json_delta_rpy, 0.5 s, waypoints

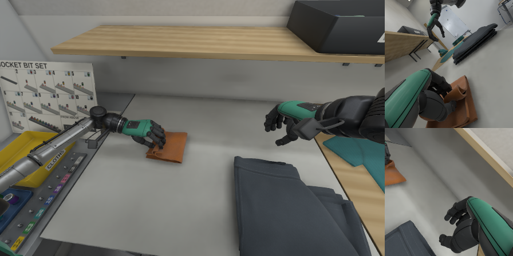R 448 -163 985, 15 6 -99, 92 36 16, 30, tips 15 24 125, 21 69 125, 4 69 126, -13 70 121, -28 72 109. L 480 198 836, 4 -50 -87, -1 87 -50, 10, tips 16 -36 123, 21 -61 125, 4 -61 125, -12 -61 121, -28 -63 109. Base. Head 8 38. Camera 140 12 1296, 70 11 -71, 14 -99 -2

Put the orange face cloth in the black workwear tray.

{"right": {"position": {"x": 0.3, "y": -0.2, "z": 0.1}, "thumb": {"thumb_x": 0.2, "thumb_y": 0.2, "thumb_z": -0.1}, "little": {"little_x": 0.0, "little_y": 0.1, "little_z": 0.0}}, "left": {"position": {"x": 1.8, "y": 49.5, "z": 4.4}, "rotation": {"roll": 0.7, "pitch": 0.1, "yaw": 0.0}, "grip": 0.30, "thumb": {"thumb_x": -0.6, "thumb_y": 11.5, "thumb_z": 1.1}, "index": {"index_x": 0.1, "index_y": -7.9, "index_z": 0.2}, "middle": {"middle_x": 0.1, "middle_y": -7.7, "middle_z": 0.1}, "ring": {"ring_x": 0.0, "ring_y": -8.1, "ring_z": -0.2}, "little": {"little_x": 0.1, "little_y": -7.7, "little_z": 0.0}}, "head": {"pan": 0.0, "tilt": -0.1}}
